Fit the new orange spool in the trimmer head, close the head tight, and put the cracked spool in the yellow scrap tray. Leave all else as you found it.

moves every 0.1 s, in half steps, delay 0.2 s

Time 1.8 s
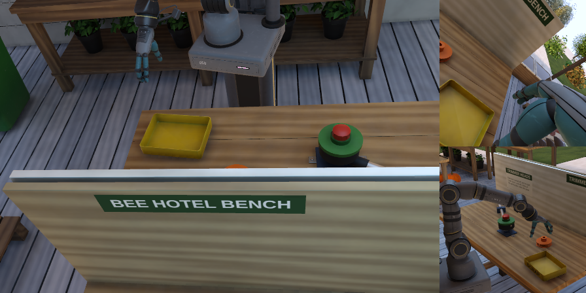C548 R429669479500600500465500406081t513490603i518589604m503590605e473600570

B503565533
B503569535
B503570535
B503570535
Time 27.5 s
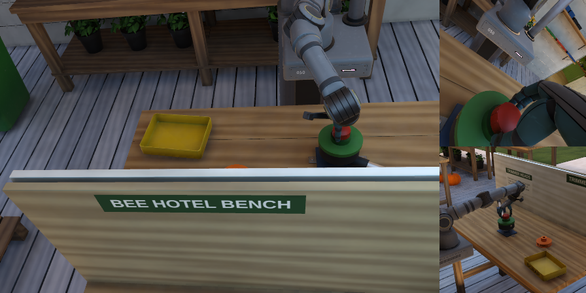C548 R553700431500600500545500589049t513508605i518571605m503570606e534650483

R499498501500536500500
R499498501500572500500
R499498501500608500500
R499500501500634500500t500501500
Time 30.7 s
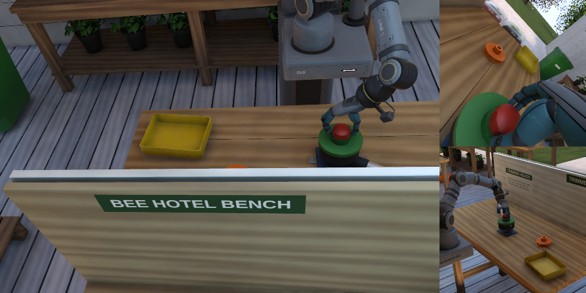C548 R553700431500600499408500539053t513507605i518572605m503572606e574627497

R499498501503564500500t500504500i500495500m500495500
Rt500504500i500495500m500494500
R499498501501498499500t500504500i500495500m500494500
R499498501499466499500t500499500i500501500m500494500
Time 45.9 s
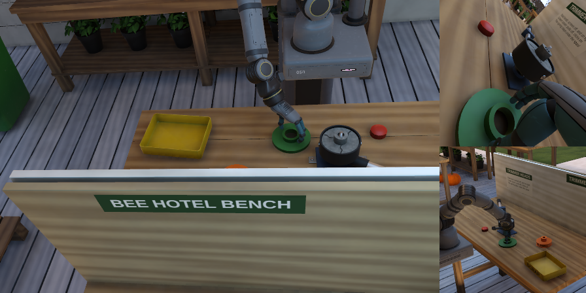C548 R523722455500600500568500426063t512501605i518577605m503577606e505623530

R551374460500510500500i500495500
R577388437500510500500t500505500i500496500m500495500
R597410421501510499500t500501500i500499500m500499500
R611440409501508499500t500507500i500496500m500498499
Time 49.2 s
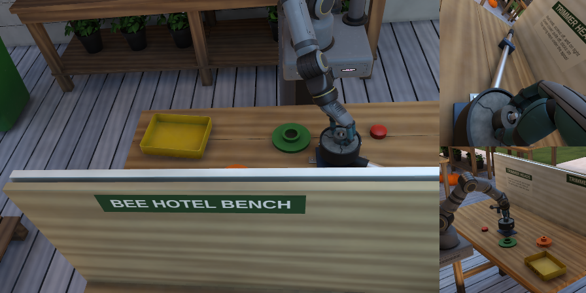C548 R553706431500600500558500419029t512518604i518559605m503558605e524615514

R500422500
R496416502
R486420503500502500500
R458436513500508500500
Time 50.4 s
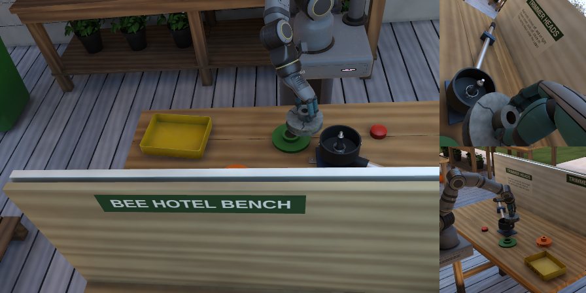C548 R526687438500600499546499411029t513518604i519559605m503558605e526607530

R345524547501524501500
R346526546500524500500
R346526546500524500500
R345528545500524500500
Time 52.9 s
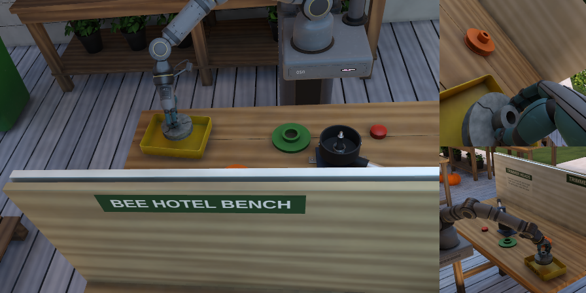C548 R435710466500600500499500400028t513518604i519559606m504558605e494637533

R500544500
R500532500
R500520500t502513498i499490498m500496499
Rt501504499i499497499m500499499
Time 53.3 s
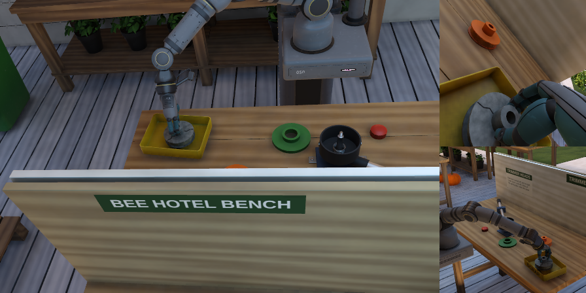C548 R435718465500600500499500400028t513518604i519559606m504558605e492641533

Rt500499500i500501500m500501500
Ri500501500m500502500
Rt500499500i500502500m500502500
Rt500498500i500502500m500503500
Rt500495500i500506500m500506500
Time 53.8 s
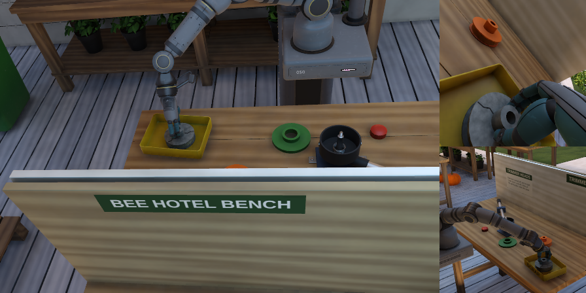C548 R435720465500600500499500400032t513516605i518561606m504560605e492643533

Rt500492500i500508500m500509500
Rt500495500
hold
hold
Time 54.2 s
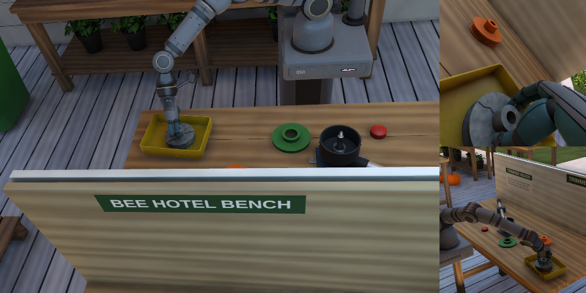C548 R435720465500600500499500400045t513510605i518568606m504568605e492643533

R501480499
R503462497
R509448490500498500500
R520446478500496500500
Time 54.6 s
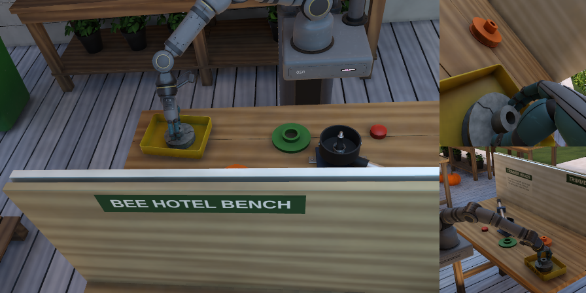C548 R435719465500600500499500400048t513509605i518570606m504570605e492643533

R545454451500494500500
R566466425500492500500
R588478402500490500500
R602486387500488500500i499500500
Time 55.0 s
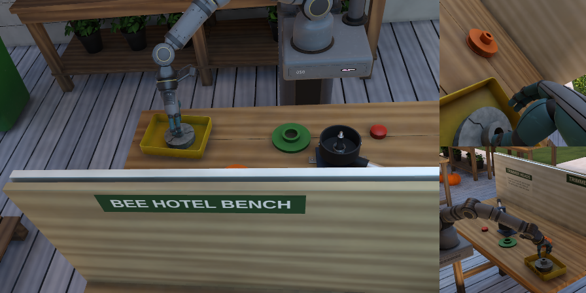C548 R439711461500600500501500400048t513509605i518570606m504570605e494638532

R608492379500486500500
R610498378500486500500
R610502378500486500500
R608506379500488500500
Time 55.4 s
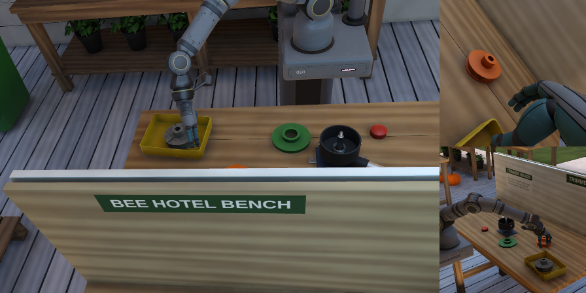C548 R454709444500600500507500400049t513509605i517570606m504570605e498634525

R600512391500488500500
R589518403500490500500
R569522425500492500500
R550524446500494500500
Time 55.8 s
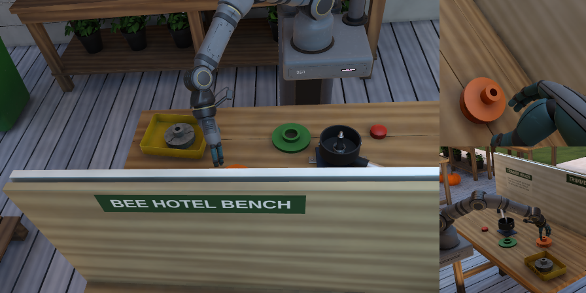C548 R470710426500600500514500401049t513509605i517570606m504570605e503635514

R530518468
hold
hold
hold
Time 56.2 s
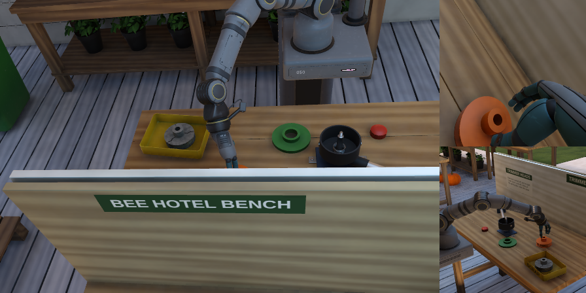C548 R478713418500600501517501401049t513509605i517570606m504570605e506638507

hold
R503506500
R504512501
R504522501
R503530503
R501534501
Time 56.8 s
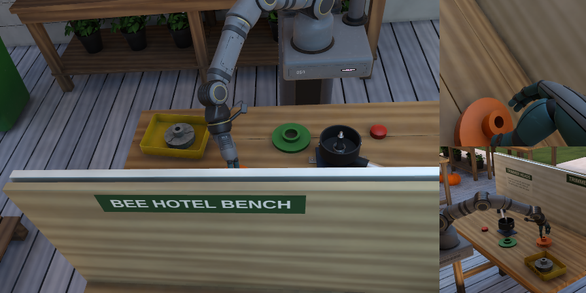C548 R479714417500600500517500401049t513509605i517570606m504570605e506639507

R500534500
R500524500
hold
hold
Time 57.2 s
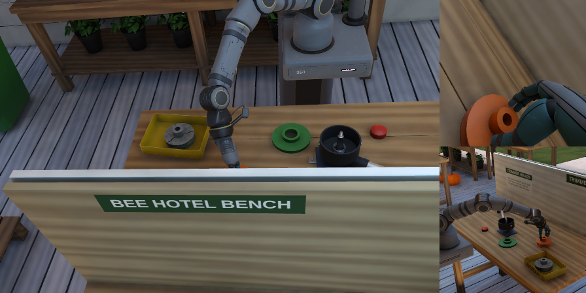C548 R479719418500600500517500401049t513509605i517570606m504570605e505641506

Rt500503500i500498500m500497500
Rt500505500i500496500m500495500
hold
Rt500504500i500495500m500495500
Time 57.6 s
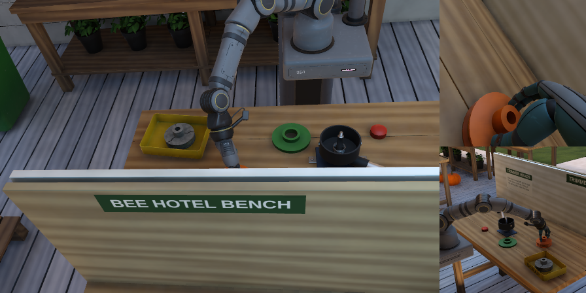C548 R479721418500600500517500401048t513509605i517570606m504569605e505642506

Rt500504500i500495500m500495500
Rt500504500i500494500m499495500
Rt500504500i500494500m499495500
Rt500504500i500493500m500495500
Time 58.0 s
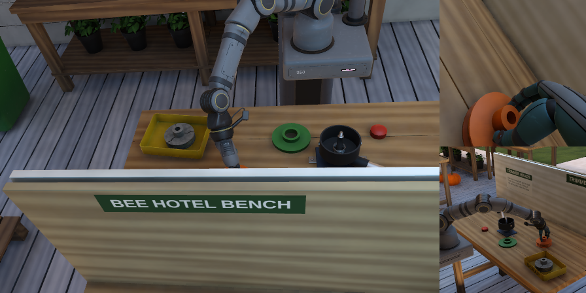C548 R479721418500600500517500401036t513514605i517564606m504563605e505642506

Rt500499500i500499500m500495500
Rt500507499i500495499m500499500
Rt501514497i500492498m500499499
Ri500492498
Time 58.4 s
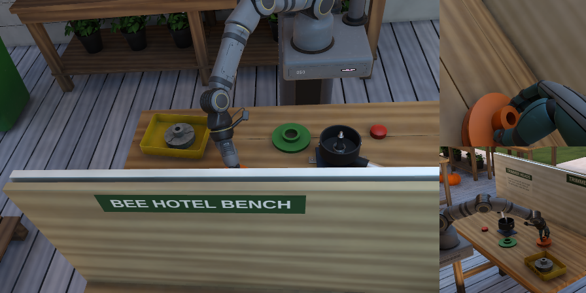C548 R479721418500600500517500401032t513514605i517560606m503558606e505642506

Rm500497499
Rt501514497i500490497m500495498
hold
Ri499489498m501495499
hold
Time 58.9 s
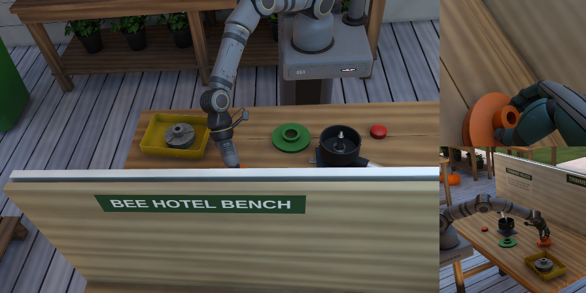C548 R479721418500600500517500401029t513517604i518559606m503559605e505642506

Rt501515497
Ri499489497
R500496500t501516497
R503482500500498500500i499488497
R507460501500496500500t502517496
R528434504500490500500
R553414511500486500500m500495498
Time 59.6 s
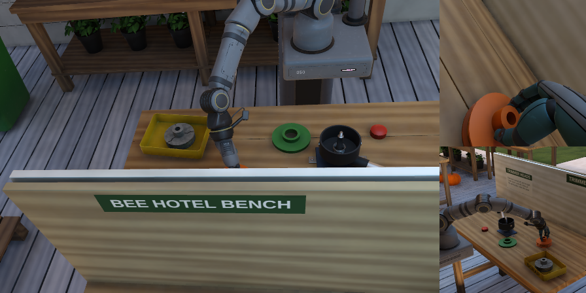C548 R479720418500600500517500402029t513517605i518559606m504558605e505642506

R586406516500482500500t502518495i500487496
R610408520500480500500
R628416523500478500500t502518496
R638426524500476500500
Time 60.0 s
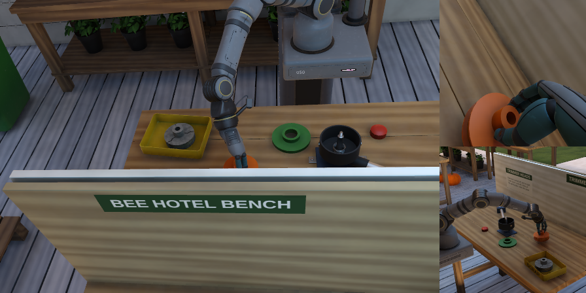C548 R485709419500600500523500403029t513517605i518559606m503558605e508633509

R644434527500476500500
R647440527501476499500
R648448528501476499500
R651454528501476499500
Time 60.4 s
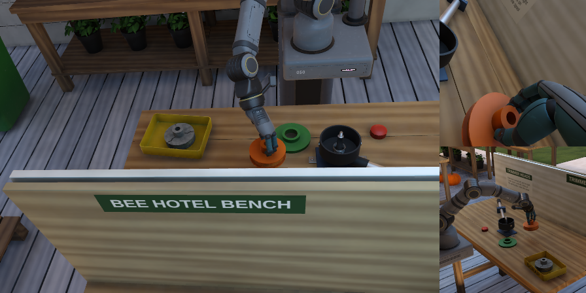C548 R506697422499600500535500406029t513517605i519558605m503558605e516620515

R651460528501476499500e551462528
R648468528501476499500
R637480526500478500500
R618492522500480500500
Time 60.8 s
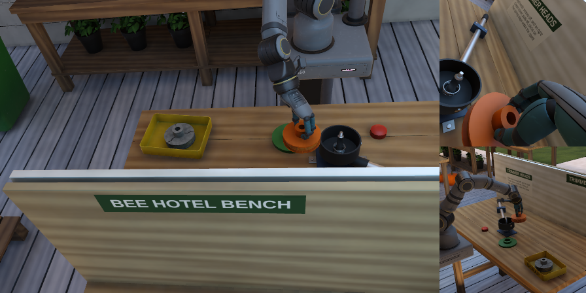C548 R529689426500600500546500411029t513517605i519558605m503558605e525612520

R590508518500484500500
R561518510
R533518506501494499500
hold
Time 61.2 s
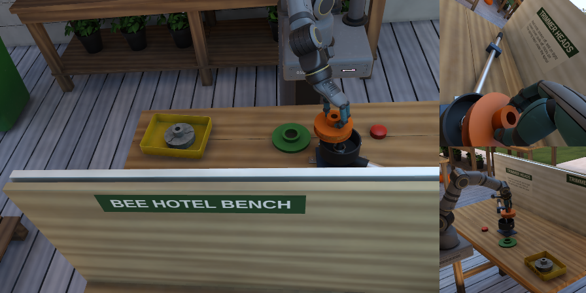C548 R549687430499600500556500417029t513517605i519558605m503558605e531609522

hold
hold
R500498500
hold
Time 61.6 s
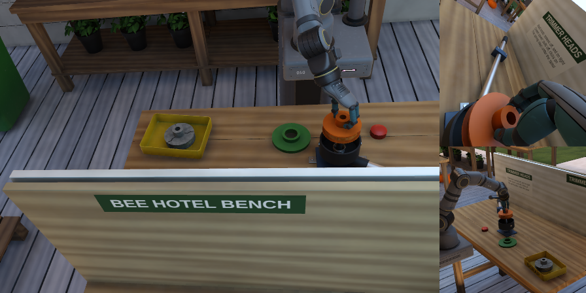C548 R553689431500600500558500419029t513517605i519558605m503558605e531609521

hold
R500504497
R500510497
R500518497
R500524500
R500532500
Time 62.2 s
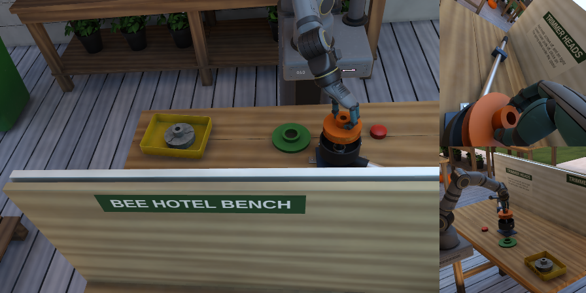C548 R553690431500600500558500419029t513517605i519558605m503558605e531609520

R500538500
R500548500
R500554500
R500554500
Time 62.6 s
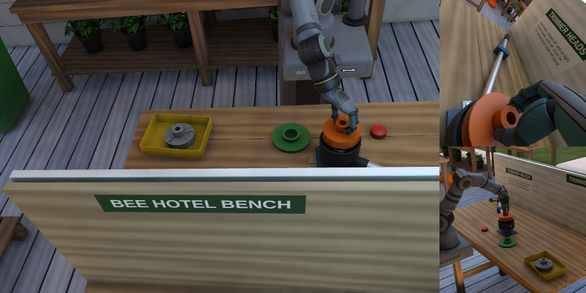C548 R553695431500600500558500419029t513517605i519558605m503558605e529610519

R499548499
R499538499
R500526500t502514497i498491498m500496499
Rt501505500i499497500m500499500
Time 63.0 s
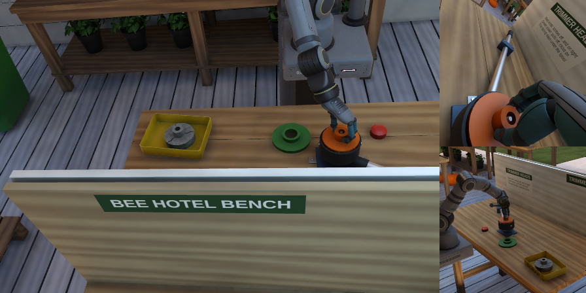C548 R553704430500600500558500419029t513517605i519558605m503558605e526613515

Rt500499500i501500500m500501500
Ri501501500m500501500
Rt500499500i500502500m500502500
Rt500498500i500502500m500503500
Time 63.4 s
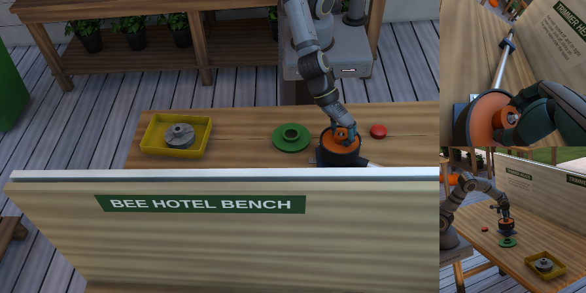C548 R553706431500600500558500419032t513515605i519560606m503559605e525615514

Rt500495500i500507500m500506500
Rt500493500i500509500m500509500
Rt500495499i499507499
hold
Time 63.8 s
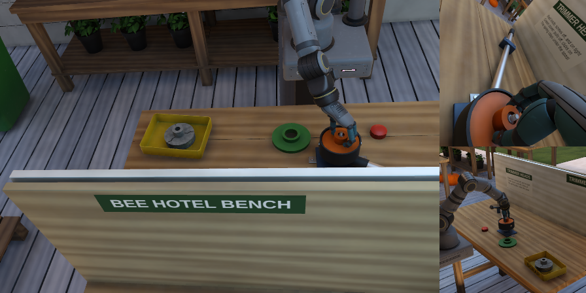C548 R553706431500600500558500419040t513512605i519565606m503564605e525615514

hold
R499480499t500497500i500504500m500504500
R497458500499498499500t500493500i500508500m501508500
R493438505
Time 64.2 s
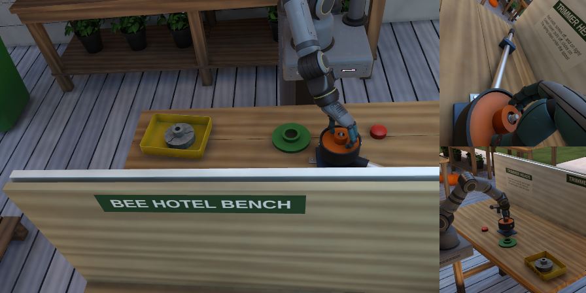C548 R553706431500600500558500419049t513508604i518570605m503569605e525615514

R484432515i500504500
R456444536500496500500i500501500
R426462560500494500500
R397490582500492500500
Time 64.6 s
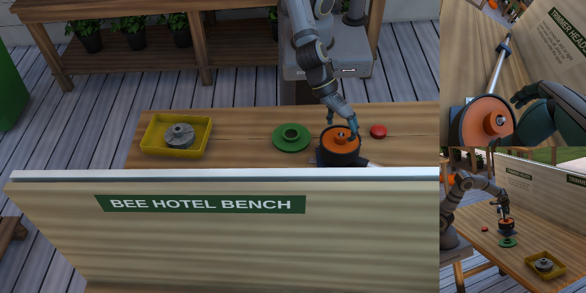C548 R552697432500600499559499419063t513502604i518577605m504577605e527612518

R382516593500492500500
R384550594500490500500
R395580585501490499500
R418602568503490500500
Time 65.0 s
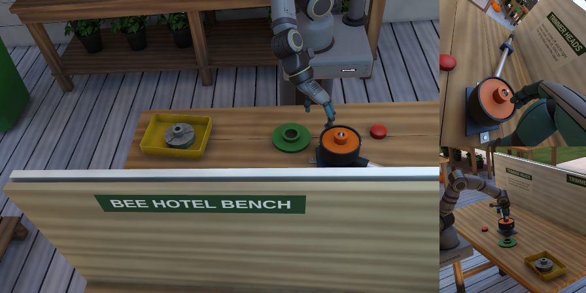C548 R537696444500600499562499421063t513501604i518577605m504577605e524609528

R441610546
R467600527501494501500
R482582513
R493552507
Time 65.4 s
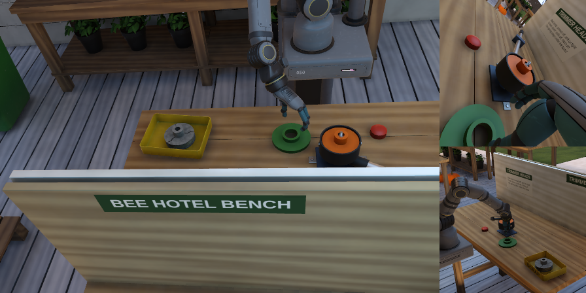C548 R524711454501600500566499424063t513501604i518577605m504577605e513615533

R497528503500498500500
hold
hold
hold
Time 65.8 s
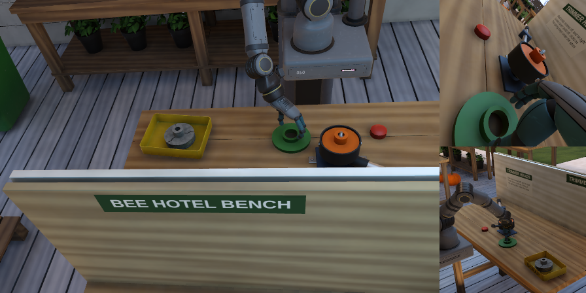C548 R523719455500600500567500426063t513501604i518577605m504577605e507620531

hold
R500510500
R500522500
R500532500
R500532500
R500522500
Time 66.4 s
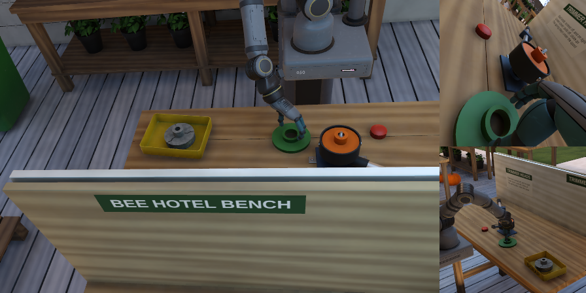C548 R523721455500600500567499426063t513501604i518577605m504577605e506621531

R500512500
hold
Rt500505500i500496500m500497500
Rt500507500i500494500m500495500
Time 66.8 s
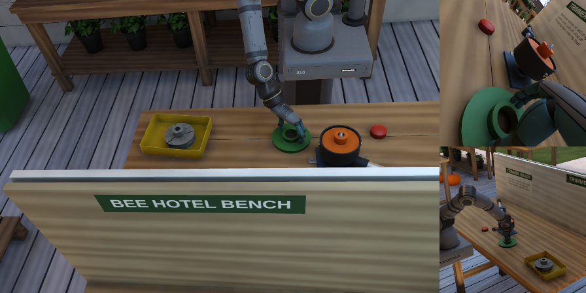C548 R523725455501600500567499426063t513501604i518577605m504577605e504624529

Rt500507500i500494500
Rt500506500i500494500m500495500
Rt499506500i500494500m500495500
Rt499501500i500499500m500495500
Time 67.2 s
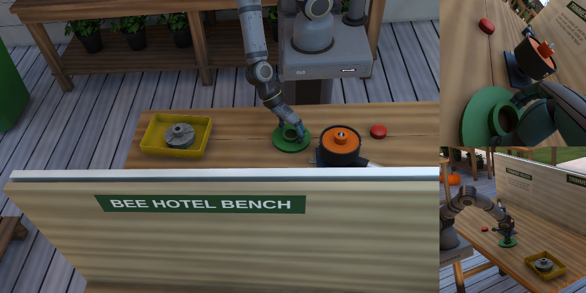C548 R523725455500600500567499426052t513508604i518571605m504573605e504624529

Rt500501500i500499500m499500500
Rt501509500i500495500m500499500
Rt501517498i500490499m500496499
Rt502521497i499487499m500494499
hold
Rt501520497i499485498m500493499
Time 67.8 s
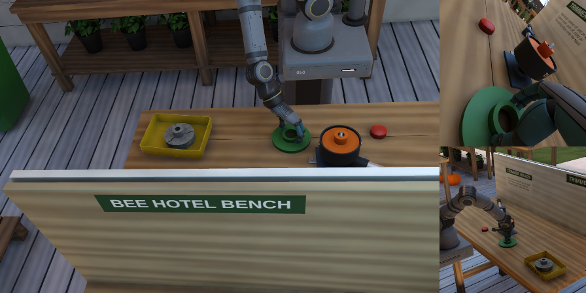C548 R523725455500600500567499426047t513510604i518570605m504570605e504624529

hold
hold
R500482497
R500458497500502500500
R504424496500504500500
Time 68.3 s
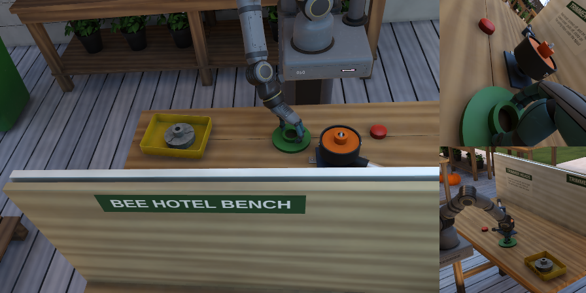C548 R523725455500600500567499426046t513510604i518569605m503569605e504624529

R508396494
R519374485500506500500
R532364475500506500500
R552370458500508500500
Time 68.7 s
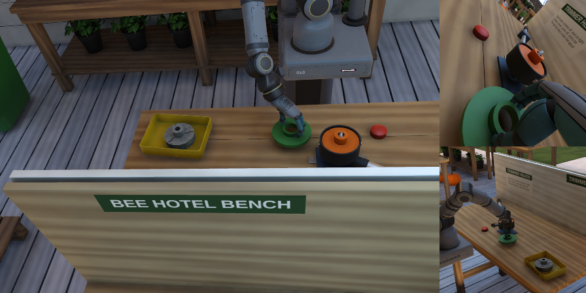C548 R523716455500600499566499425046t513510604i518569605m503569605e509618532

R571384443500508500500
R592412427501508499500
R605440415501508499500
R610474413500506500500
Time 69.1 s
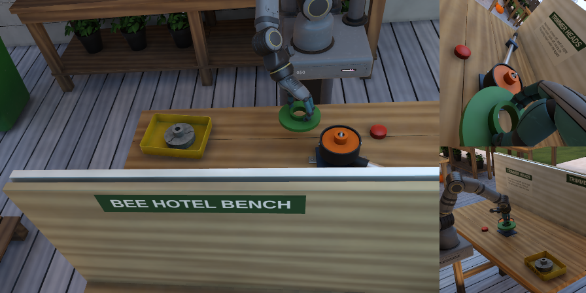C548 R529696450500600499563500422046t513510604i518569605m503569605e522609534

R604504416500506500500
R582528434
R557546452499504499500
R532550475
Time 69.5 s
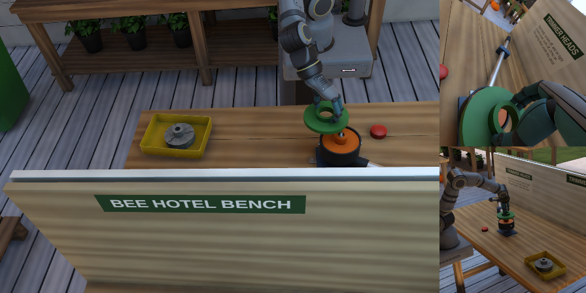C548 R546689437500600500560500420046t513510604i518569605m503569605e528608526

R514548488
R504534496500502500500
hold
hold
